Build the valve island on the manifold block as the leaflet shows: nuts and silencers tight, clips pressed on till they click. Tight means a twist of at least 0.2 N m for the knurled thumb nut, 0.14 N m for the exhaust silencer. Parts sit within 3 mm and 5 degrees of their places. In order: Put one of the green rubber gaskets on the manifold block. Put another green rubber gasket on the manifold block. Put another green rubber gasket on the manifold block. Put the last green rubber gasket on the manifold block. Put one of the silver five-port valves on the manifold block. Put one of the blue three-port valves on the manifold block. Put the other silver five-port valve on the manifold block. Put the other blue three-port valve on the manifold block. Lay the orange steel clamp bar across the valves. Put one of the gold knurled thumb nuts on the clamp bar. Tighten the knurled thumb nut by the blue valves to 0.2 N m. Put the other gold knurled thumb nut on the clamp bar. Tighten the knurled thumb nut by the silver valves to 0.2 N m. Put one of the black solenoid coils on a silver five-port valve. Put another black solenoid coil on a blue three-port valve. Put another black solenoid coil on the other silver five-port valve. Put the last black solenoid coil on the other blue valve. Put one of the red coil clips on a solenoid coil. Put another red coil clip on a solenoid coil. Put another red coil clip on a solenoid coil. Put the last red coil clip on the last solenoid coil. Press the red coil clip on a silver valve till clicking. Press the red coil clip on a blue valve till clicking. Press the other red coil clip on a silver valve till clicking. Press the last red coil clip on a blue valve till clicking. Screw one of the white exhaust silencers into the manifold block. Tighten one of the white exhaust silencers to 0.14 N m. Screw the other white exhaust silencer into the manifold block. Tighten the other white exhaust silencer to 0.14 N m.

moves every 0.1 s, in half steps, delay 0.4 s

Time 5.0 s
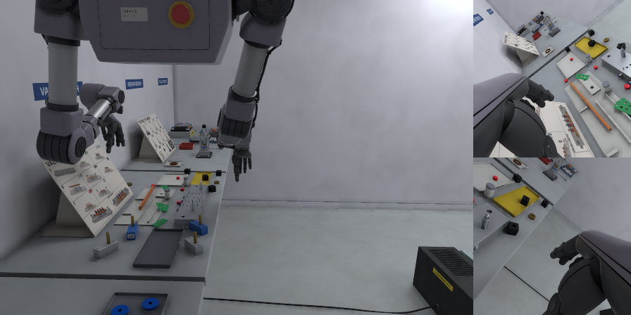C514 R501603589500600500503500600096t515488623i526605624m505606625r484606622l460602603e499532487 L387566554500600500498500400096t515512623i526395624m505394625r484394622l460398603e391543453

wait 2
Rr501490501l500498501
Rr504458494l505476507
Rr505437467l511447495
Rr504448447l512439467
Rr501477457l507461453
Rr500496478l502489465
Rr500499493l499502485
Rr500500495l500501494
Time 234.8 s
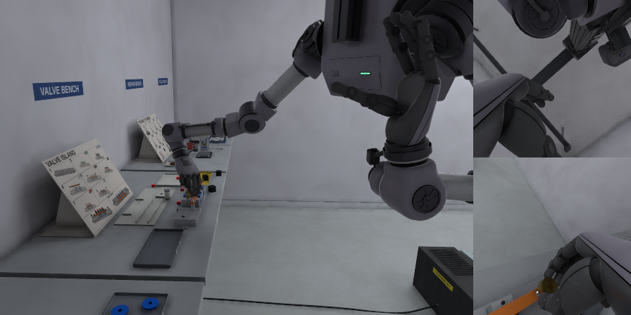C514 R459609552500600500556500417018t516530624i522564625m505563625r488543556l472540551e513537547 L546493375422438497438578497096t515512623i526395624m505394625r484394622l460398603e643546398

R500512500
R500510500
hold
hold
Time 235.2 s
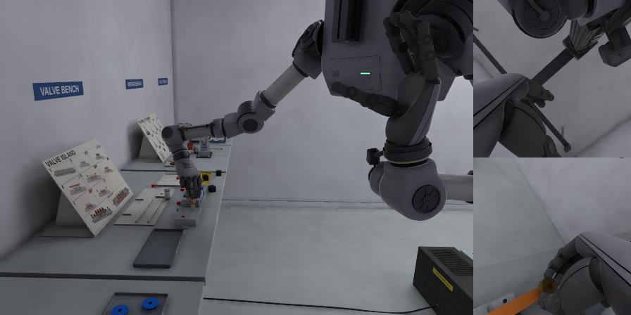C514 R459612552500600498557499418018t516530624i522564625m505563625r488543556l472540551e512536545 L546493375422438497438578497096t515512623i526395624m505394625r484394622l460398603e643546398

Rt500514496m500490496
hold
hold
R500500500500506500500i500493498
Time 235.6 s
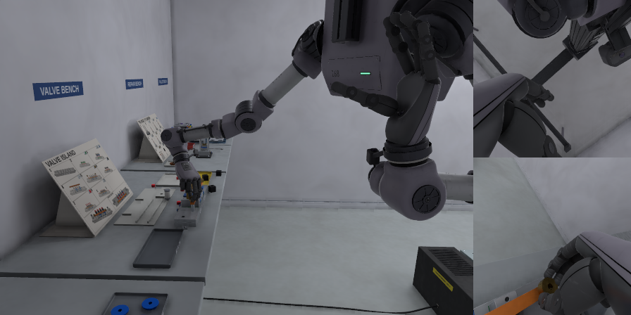C514 R459614552499600498557499418018t515530624i522564625m505563625r488543556l472540551e510536544 L546493375422438497438578497096t515512623i526395624m505394625r484394622l460398603e643546398

R500502500502512499500
R497502499502520499500
R497502499502530499500t502516496i500492498
R497502499503548501500t502518494i499491497m500489495
R498502501503564501500
R498502501500584500500
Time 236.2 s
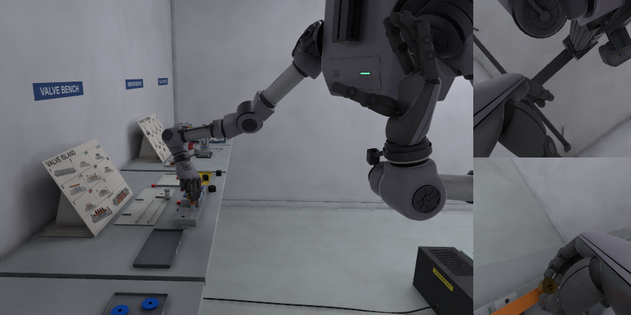C514 R459614552500600499553499415019t515530624i522564625m505563625r488543556l472540551e511537545 L546493375422438497438578497096t515512623i526395624m505394625r484394622l460398603e643546398

R498502501498600501500t501517495
R500502500499606503500
R501502502499606503500
R501502502499600503500
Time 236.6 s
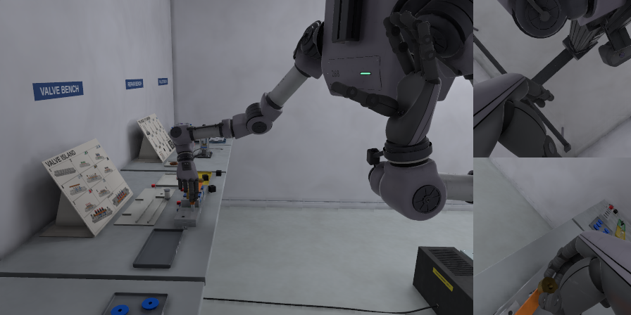C514 R459614552500600501521501402018t515530624i522564625m505562625r488543556l472540551e522539553 L546493375422438497438578497096t515512623i526395624m505394625r484394622l460398603e643546398

R501502502499590503500
R500502500499586503500
R498500501501586502500
R498500501501588502500
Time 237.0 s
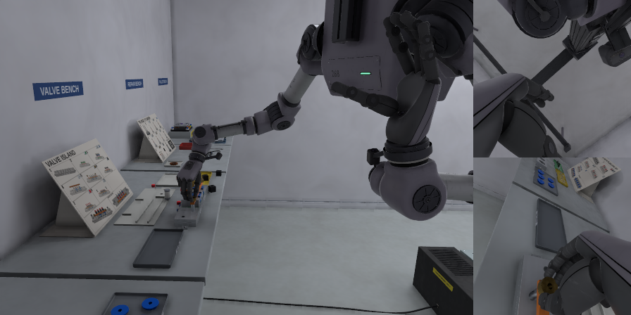C514 R458614552501600501447501415018t515530624i522564625m505562624r488543556l472540551e544537568 L546493375422438497438578497096t515512623i526395624m505394625r484394622l460398603e643546398

R500502500501592502500
R500500500501600502500
R500500500503602501500
R498502501503604501500
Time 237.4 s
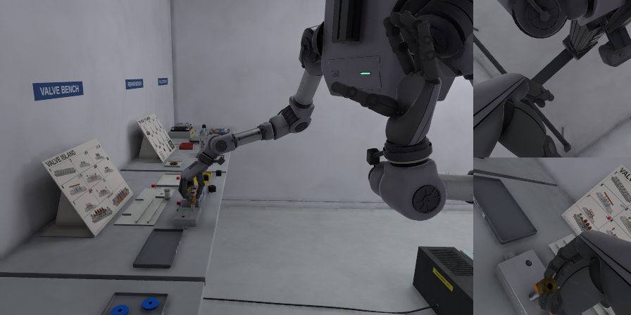C514 R458614552501600500406501466018t515530624i522564625m505562624r488543556l472540551e557541567 L546493375422438497438578497096t515512623i526395624m505394625r484394622l460398603e643546398

R499500503503608501500t503518494m500490496
R501500502503608501500
R500500500502606499500
R500500500502610499500
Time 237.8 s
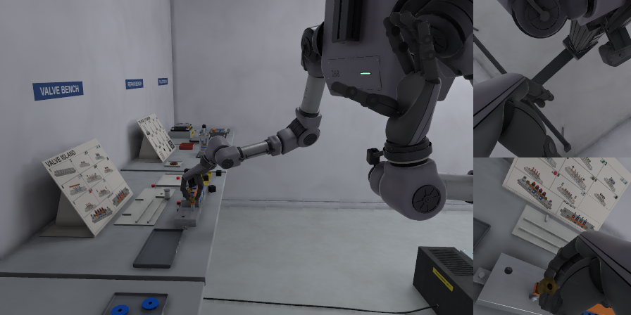C514 R458614552501600499407501537018t514530624i522564625m505562625r488543556l472540551e561552552 L546493375422438496438578497096t515512623i526395624m505394625r484394622l460398603e643546399

R500500500502608499500
R500500500501608497500
R500500500501606497500
R500500500501606497500
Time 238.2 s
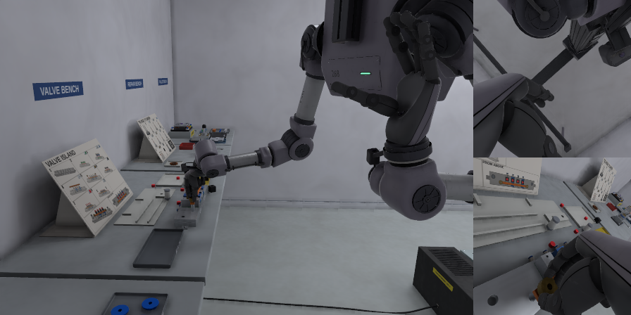C514 R458614552500600499462501593018t515529624i522564624m505561625r488543556l472540551e550558533 L546493375422438496438578497096t515512623i526395624m505394625r484394622l460398603e643546399

R500500500501606497500
R500500500501604497500
R500498500499590498500
R500498500499570498500
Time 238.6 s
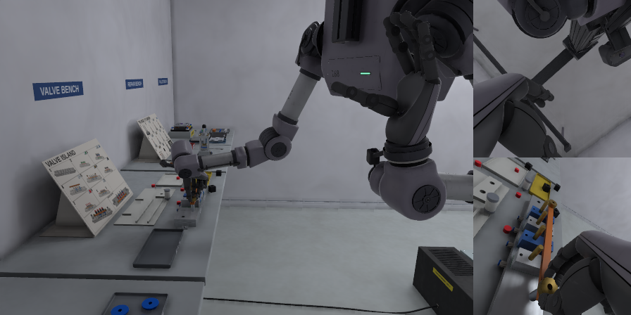C514 R458614552499600500542501591018t515529624i522564624m505561625r488543556l472540551e529555524 L546493375422438496438578497096t515512623i526395624m505394625r484394622l460398603e643546399

R500498500500540500500
R500498500500514500500
hold
hold
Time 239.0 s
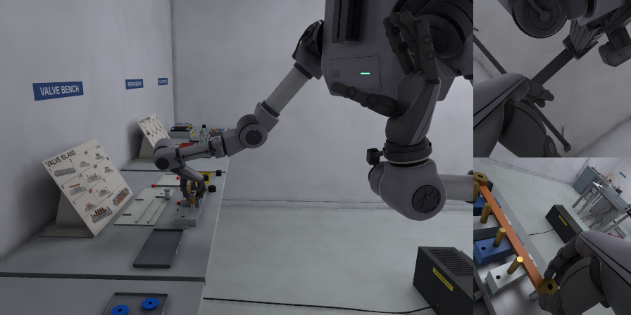C514 R458614552500600500592500538018t515530624i522564624m505562625r488543556l472540551e511544524 L546493375422438497438578497096t515512623i526395624m505394625r484394622l460398603e643546398

R500500500t501510498i500495499m500495498
R500502500t500501500i500499500m500499500
R500504500500498500500t500499500i500501500m500501500
R500504500500492500500
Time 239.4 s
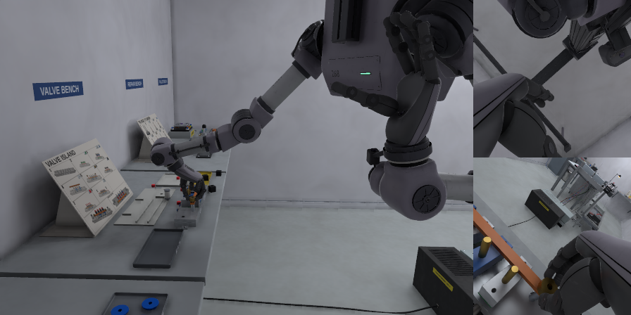C514 R458614552500600500598500522018t515530624i522564625m505562625r488543556l472540551e507541525 L546493375422438497438578497096t515512623i526395624m505394625r484394622l460398603e643546398

R500504500500468500500t500499500i500501500m500501500
R500502500500442500500i500501500m500501500
R500502500500418500500t500496500i500504500m500504500
R500502500500402500500t500495500i501507500m500509500r500498504l500499504
R502502499500394500500i500505501r500499505
R502502499500396500500i500502500m500504500r500499505l500499505
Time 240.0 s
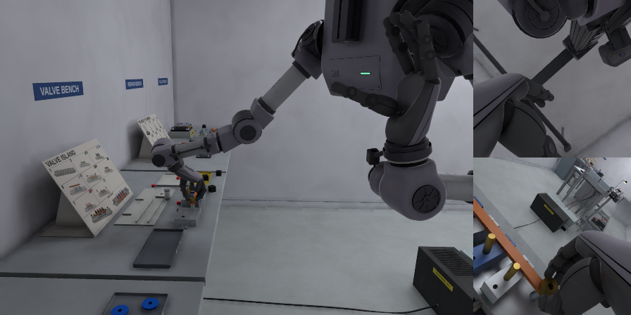C514 R458615552500600500595500532022t515528624i522566625m505564625r488543556l472540551e509543524 L546493375422438497438578497096t515512623i526395624m505394625r484394622l460398603e643546398

R501500502501396502500r500499506l500499504
R501500502501396502500m500499500l500499504
R501500502501394502500r500499504
R500500500499394503500
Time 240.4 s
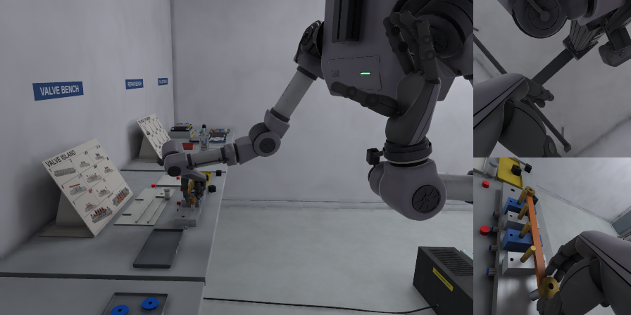C514 R458615552501600499551500586033t515523624i523572625m505571625r488541559l473539554e525553523 L546493375422438497438578497096t515512623i526395624m505394625r484394622l460398603e643546398

R502500499498396501500
R500500500498394501500r500500501
R501500502498394501500
R501500502498394501500
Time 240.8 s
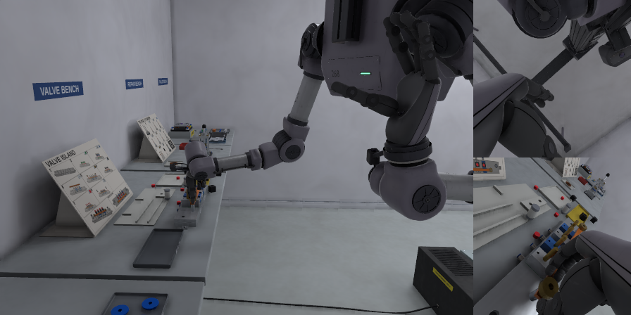C514 R458615552501600500474500597034t515522624i523571625m505572625r489540565l473538559e546559530 L546493375422438497438578497096t515512623i526395624m505394625r484394622l460398603e643546398

R500498500496396502500
R500498500496400502500
R498498501496408502500
R499498503498412501500
